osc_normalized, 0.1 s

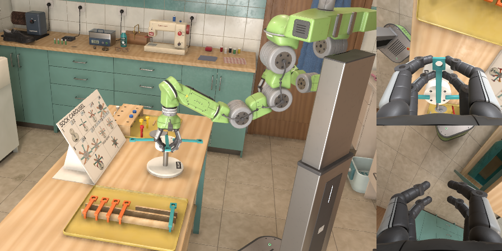R 448 -299 1053, 0 0 -100, 26 97 0, 34, tips 18 -25 146, 18 25 146, -18 25 146, -18 -24 147. L 287 564 1048, -2 3 -100, 60 80 1, 19, tips 18 17 145, 18 -18 145, -18 -12 145, -18 11 145. Base. Camera -779 1463 1809, 66 -62 -43, -66 -75 7

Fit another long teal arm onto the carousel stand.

[0.000, 0.000, 0.000, 0.000, 0.000, 0.000, 0.46, 0.000, 0.000, 0.000, 0.000, 0.000, 0.000, 0.000, 0.000, 0.000, 0.000, 0.000, 0.000, -0.003, 0.000, 0.003, 0.002, 0.005, -0.001, 0.94, 0.000, 0.000, 0.000, 0.000, 0.000, 0.000, 0.000, 0.000, 0.000, 0.000, 0.000, 0.000, 0.000, 0.000, 0.000]
